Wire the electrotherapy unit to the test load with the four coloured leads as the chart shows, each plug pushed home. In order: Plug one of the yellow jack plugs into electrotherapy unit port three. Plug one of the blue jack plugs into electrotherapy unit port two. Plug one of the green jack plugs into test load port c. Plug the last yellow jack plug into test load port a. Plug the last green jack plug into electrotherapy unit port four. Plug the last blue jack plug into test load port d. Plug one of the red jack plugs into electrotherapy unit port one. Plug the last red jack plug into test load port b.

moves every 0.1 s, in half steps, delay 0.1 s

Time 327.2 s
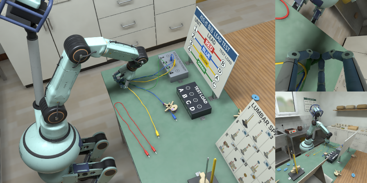C548 R441823557443582507470471591009t500487632i509506631m489508632e410726520

R509470484501480525500t500511492i489493492m514490488
R509474484500476524500t500512491i488492490m516489486
R510476482497474524500t500513490i487492490m517489485
R510478480497474524500
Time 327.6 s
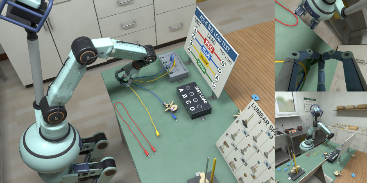C548 R443816554429570497462465586008t500488632i508505630m489507632e416731522

R510480477498476520500
R509482475498476511500
R507484477499474504500
R506486481499478501500i489493491m516488484
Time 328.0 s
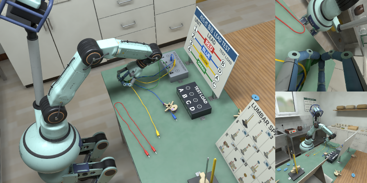C548 R445811548423562482451462578007t500488632i508505630m489508633e422736525

R506490484497482500500t500511491i491494493m514489486
R506492487499486499500t500509493i494496496m512490489
R502496491500490500500
R501498496
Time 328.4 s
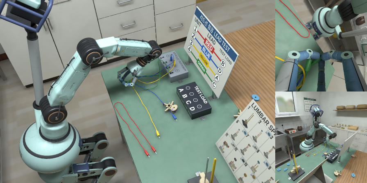C548 R446809544426562472441462571007t500487632i508505630m489508633e421736526

R501500499500498500500
hold
hold
hold
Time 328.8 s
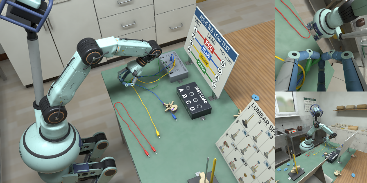C548 R446809544427562471441462571007t500487632i508505630m489508633e421737526

hold
R491508495501498496500i494497497m511489489
R484514488504496493500
R476518484507494490500t500510492m512489487
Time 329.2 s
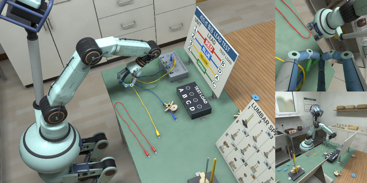C548 R445810543428563471439463570007t500487632i508505630m489508633e420736526

R474524482508492485500t500512491i492495495m514488486
R469526478509490481500t500510492i494496496m512488487
R466526475509490481500t500511491i492495495m514487486
R463524475509490481500t500513490i491495494m515487484
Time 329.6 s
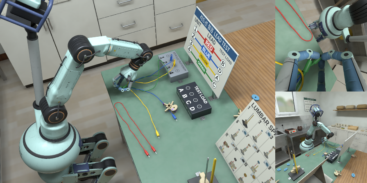C548 R438817538439574471430466563007t500487632i508505630m489507633e411727521

R465522474509490481500i490494493m516486483
R468520476509492484500
R472516480507496490500
R476512481503498494500t500512491i492496495m514487485
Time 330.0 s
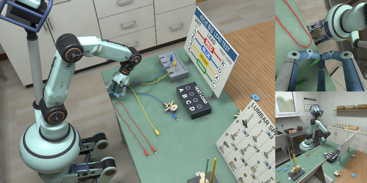C548 R432821534448581473424470557007t500487632i508505630m489507633e403722517

R479508484t500511492i494497497m512487487
R485506489t500510493i495497498m511488488
R488504492
R494502495
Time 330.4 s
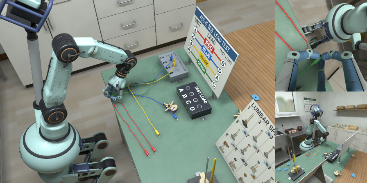C548 R428823530450582473423471557007t500487632i508505631m489507633e399719515

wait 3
Rt500510492i496498498m511488487
hold
hold
R505502510500506500500
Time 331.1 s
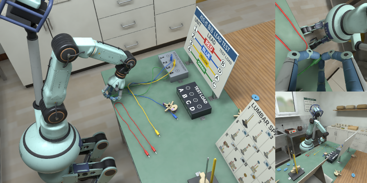C548 R428823530450582473423471557007t500487632i508505631m489507633e398719515

R511504518500514497500
R514508523501520496500
R513510525501524496500
R514510523501526496500i497498499m512487487
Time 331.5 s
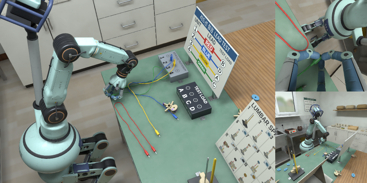C548 R429824534449583478428472564007t500487632i508505631m489507633e400720516

R514510521503526494500
R509510516503524494500
R506508511503522497500
R505510510501516499500
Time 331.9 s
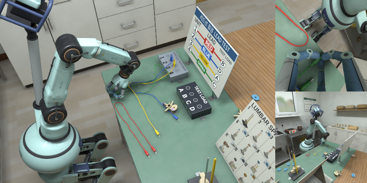C548 R432827539448585488440474576007t500487632i508505631m489507633e402721516

R505510507501512499500
R503510505
R500510503
hold
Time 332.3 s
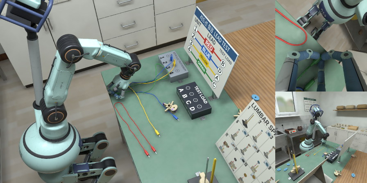C548 R433829540448585494448474581007t500488632i508505631m489507633e403722516

R500502500i498499500m512487486
hold
hold
Rt500509494m511489488
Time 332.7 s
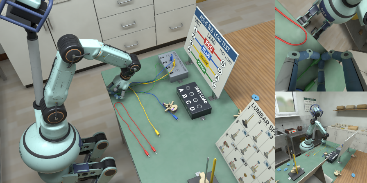C548 R433830541448585494447474581007t500488632i508505631m489507633e404722516

Rt500504498i499499500m505495496
Rt500499500i501500500m499500500
Rt500497500i503501500m498501500
Rt500495500i505503500m496502500
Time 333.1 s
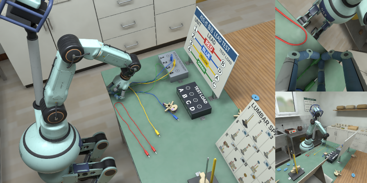C548 R433830541448585494447474581009t500486632i508505631m488508633e404722516

Rt500492500i508505500m493503499
Rt500494500i507504501m495503499
Rt500497500i506503501m497502500
Rm499500500
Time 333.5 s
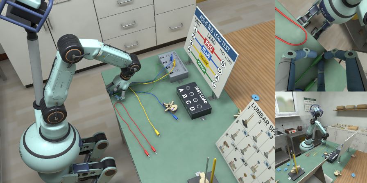C548 R433830540448585494447474581023t500479632i515509631m482510632e404722516

Ri502501501
hold
R506500500
R510500501
R513502501
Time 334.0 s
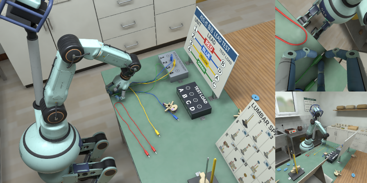C548 R434830540448585494447474581025t500479632i518510632m482510632e404722516

R513502501
R509504502
R504506501
R500504500
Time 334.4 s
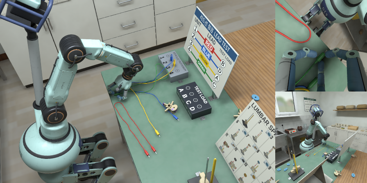C548 R436830541448585494447474581025t500479632i518510632m482510632e406723517

Rm500500501
Rt500499501
R500504500500500500500
Rm499500501
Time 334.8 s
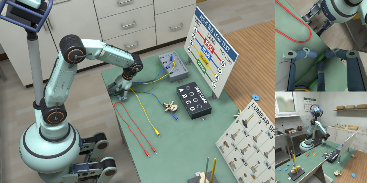C548 R436830541449586494447474581024t500480632i518510632m483510632e406723517

hold
Rt500502501i497498500m502498501
R497504503500490500500t500504501i496498500m503497501
R495506509500480500500m503497500
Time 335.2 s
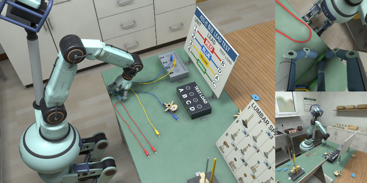C548 R436830541449586492445475580020t500482632i516509632m485509632e406723517

R493508507501482501500t500504500i496498500m504497500
R495508503t500504500i496497500m504498500
R494508500t500499500i501500500
Rt500501499i497498498m502499498
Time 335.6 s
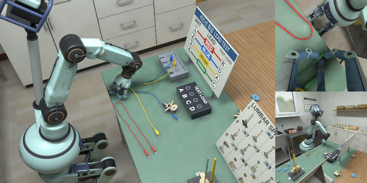C548 R435830541450586489439474575013t500486632i514508632m488507632e406723518

R497502500t500502498i495497497m503497497
R497494500t500502499
R499484499
R500474500t500503498m504497497
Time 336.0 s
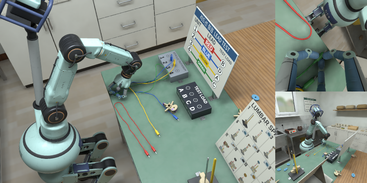C548 R435830542450586489439474575011t500485632i511506630m489507632e405723518

R500472500t500504498i498500500m505496496
R500474500t500505498m506495496
R500482500i498499500
R500492500t500506497i497498499m507493494
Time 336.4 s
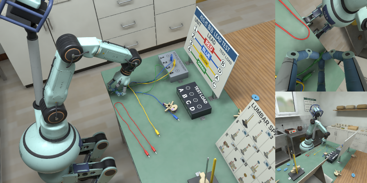C548 R435824541450586489439474575010t500486632i510506630m489507632e402721517

Rm508493493
Rt500507495i497498498m508492492
Ri505503506
Ri502501505
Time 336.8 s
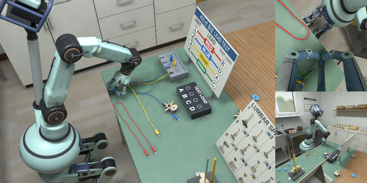C548 R435823542450586489439474575008t500486632i508505629m489507632e402721516

Ri496498503m509491492
Ri492496501
Ri492496501
Ri492496501
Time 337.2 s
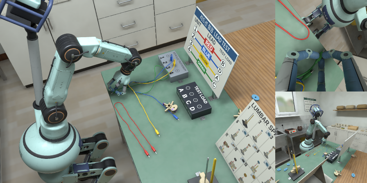C548 R435824541450586489439474575009t500486632i509505636m489507633e402721516

Ri494496501
hold
hold
hold
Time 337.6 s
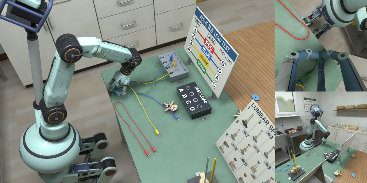C548 R435824541450586489439474575008t500486632i507504639m489507633e402721516

hold
hold
hold
hold
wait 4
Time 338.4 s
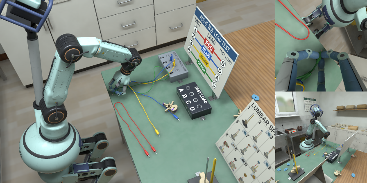C548 R435824541450586489439474575007t500486632i506504639m489507633e402721516

hold
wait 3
R525482493500500494500
R553464486501500487500
R573452479503500481500
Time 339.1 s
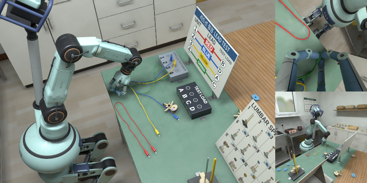C548 R437822541451586489439475575007t500486632i506503639m489507633e402721516

R581446476503502479500
R581444476503502479500
R582444477503500479500
R585444483503500479500
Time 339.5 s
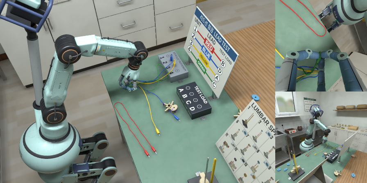C548 R454811536464593492437482575006t500486632i506503639m490507632e401720514

R590446487504502477500
R592452491504502477500
R592458494504502477500
R596466492504502477500
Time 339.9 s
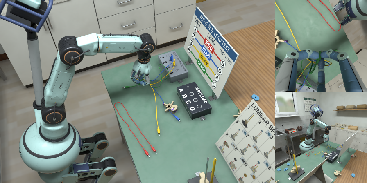C548 R474799534480598496435490575007t500486632i506503639m490507632e405722513

R599476489504502477500
R601486483506502476500
R602494479506502476500
R602500473504500477500
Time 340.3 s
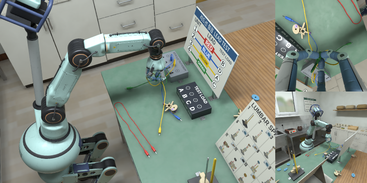C548 R499793531498600500435498576007t500486632i506503639m490507633e417729513

R600504469503502476500
R597506464503502476500
R596506459503502476500
R593510457502502477500
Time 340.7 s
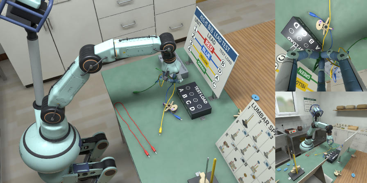C548 R521793524515599503436507577007t500486632i507503639m490507633e428738510

R586514459502502477500
R567524464502502483500
R551532470501502487500
R532540483501502490500
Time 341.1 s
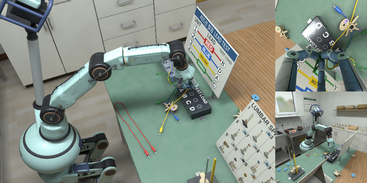C548 R537796517526596504439513578007t500485632i507503639m490507633e434745508

R512542495
R501532499
R500522500
R500512500
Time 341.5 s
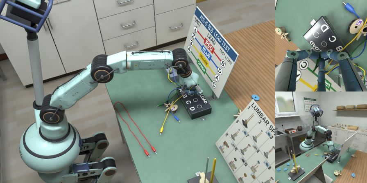C548 R541804514530595504440516578007t500485632i507503639m490507633e436747507

hold
hold
hold
hold
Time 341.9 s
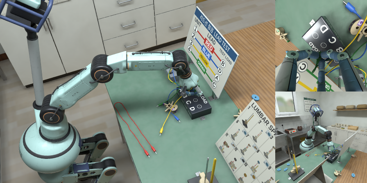C548 R541806514531595504440516578007t500485632i507503639m490508633e435747507

R500512500500500503500
R503524500502500507500
R503530500503500508500
R503530500505500507500
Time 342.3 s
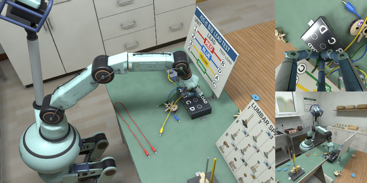C548 R541808515528596505440514578007t500485632i507503639m490508633e437749507

R501526499
R501524499
R500518500
R500514500
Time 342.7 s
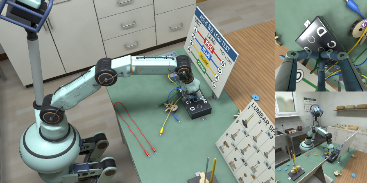C548 R542814514525596507439511579007t500485632i507503639m490508633e439751506

R500512500
hold
hold
Rt500506496i505504502m507493494
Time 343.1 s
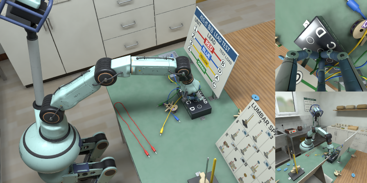C548 R541815514526596507439511579007t500485632i507503639m490508632e439751506

Rt500502499i502501501m502497498
Rt500499500i501500500m499500500
R500506500t500496500i501500499m497501500
Rt500494500i503502499m495502500
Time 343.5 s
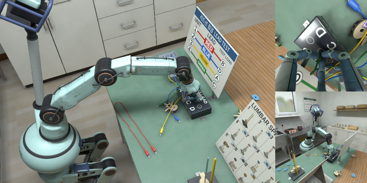C548 R542815514526596507439511579009t500485632i509505640m490508632e439751506

Rt500493500i510506496m494503500
Rt500497500i507505495m497501500
Rt500503500i504503495m499499500
R500500500499500501500t500505501
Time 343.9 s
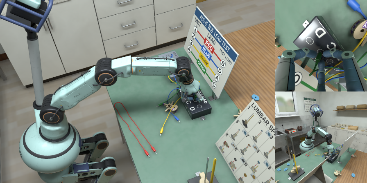C548 R542816514525596507439511579022t500478632i515508636m485510632e439752506

R504498501499500504500i500500498
R507498501498500509500
R507496501496500510500i500500499
R507498501498500509500
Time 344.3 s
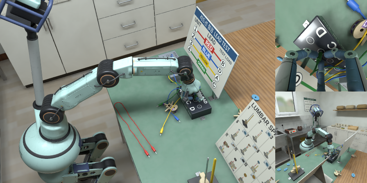C548 R542815515522597506439509579019t500483633i515509633m485509632e442756506

R503498500500500506500
R500500500
hold
hold
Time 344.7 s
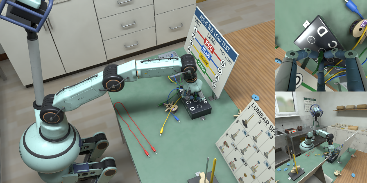C548 R543815515518598505438507578019t500483633i515509632m485509632e446763506

hold
Rt500505499i496498500m504498500
hold
Rt500505500i496498500
Rt500498500i496498500m504498500
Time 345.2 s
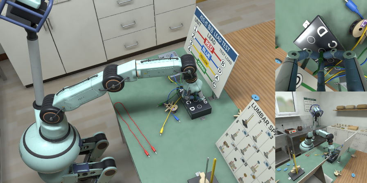C548 R543815515518598505438507578012t500487632i512507633m488507632e446763506

Ri496497500m504498500
Rt500501500i499500500m500499500
Rt500508496i492496494m507496494
Rt500515491i484492486m515492486
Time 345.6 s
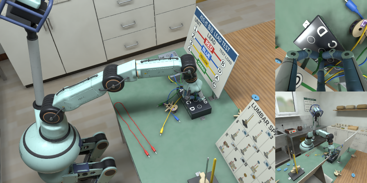C548 R543815515518598505438507578009t500486633i510506633m489506633e446763506

Rt500517487i479488479m521489480
Rm520489481
R501502501m519489483
R501506501
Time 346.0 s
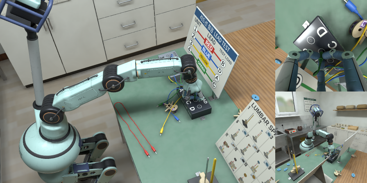C548 R543815514517598505438507578007t500488632i510506632m491506631e446763506

R501510501
R501516501t500515489
R503522503
R503524503i480488481
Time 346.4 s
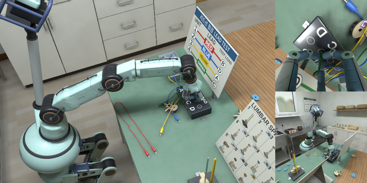C548 R542815514518598505438508578007t500488632i510506632m491506631e445762506

R504528501
R504530501
hold
hold
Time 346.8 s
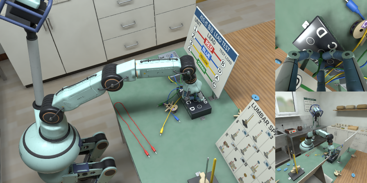C548 R543816514519598505438508578007t500488631i510506631m491506631e445761506

hold
hold
R503516503t500512492i484491488m515491488
R503514503t500504497i494497496m506497496
Rt500499500i501500500m499500500
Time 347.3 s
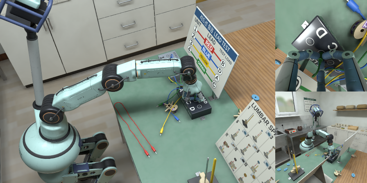C548 R543817514518598505438507578007t500488632i510506631m491506631e445762506

Rt500497500i502502500m497502500
R501512501t500495501i504503501m496503501
R500504500t500493501i507504501m492504501
R500492500t500493501m494503501
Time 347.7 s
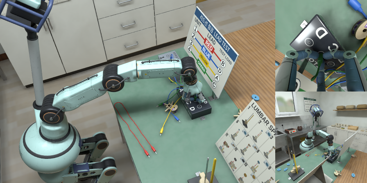C548 R543819515517598505438507578015t500484632i513508631m488508631e445762506

R500484500t500497500i504502501m496502501
R501466501m498501501
R500444500500498500500t500501500
R484426497499490501500
